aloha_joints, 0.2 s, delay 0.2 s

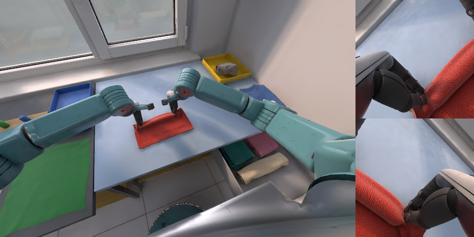R joints 61 31 -54 102 35 -85 50, 571 -139 733, -15 4 -99, 99 6 -15, 0, tips 14 37 125, 20 44 124, 4 49 126. L joints 84 18 -85 93 44 -78 75, 563 21 732, -18 -4 -98, -98 5 17, 0, tips 15 -34 125, 19 -49 125, 3 -49 125. Torso joints 165. Base. Head -20 54. Camera 201 -25 1205, 55 -20 -81, -34 -94 0
[1.465, 0.322, -1.479, 1.620, 0.776, -1.368, 1.306, 0.00, 0.015, -0.034, 0.125, 0.019, -0.049, 0.125, 0.003, -0.049, 0.125, 1.065, 0.544, -0.935, 1.788, 0.606, -1.477, 0.878, 0.00, 0.014, 0.037, 0.125, 0.020, 0.044, 0.124, 0.004, 0.049, 0.126, 0.165, 0.000, 0.000, 0.000, -0.351, 0.951]

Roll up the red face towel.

[1.463, 0.322, -1.482, 1.620, 0.774, -1.368, 1.306, 0.00, 0.016, -0.052, 0.119, 0.019, -0.037, 0.120, 0.004, -0.044, 0.123, 1.088, 0.531, -0.926, 1.765, 0.644, -1.509, 0.862, 0.07, 0.015, 0.032, 0.124, 0.021, 0.060, 0.125, 0.004, 0.062, 0.125, 0.164, 0.000, 0.000, 0.000, -0.350, 0.951]
